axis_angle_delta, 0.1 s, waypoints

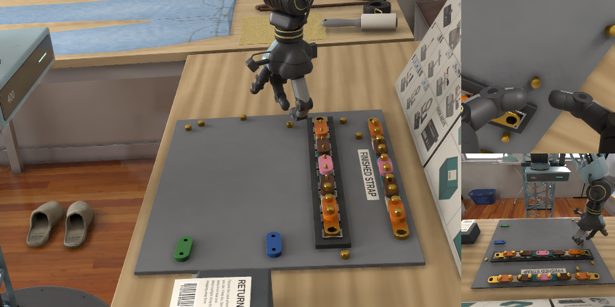R 687 215 804, -4 6 -100, -44 89 7, 24, tips 0 -25 158, 30 122 159, 0 22 160, -30 123 159. Camera 714 -1305 1512, -10 88 -47, 99 6 -9

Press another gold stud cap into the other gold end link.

position: 0.0 -0.1 -0.4; rotation: 0.37 -0.19 0.91 0.5; gripper: 2.3; thumb: 0.0 0.0 0.0; index: 0.0 0.4 -0.4; middle: 0.0 -0.1 0.0; ring: 0.0 0.2 -0.2
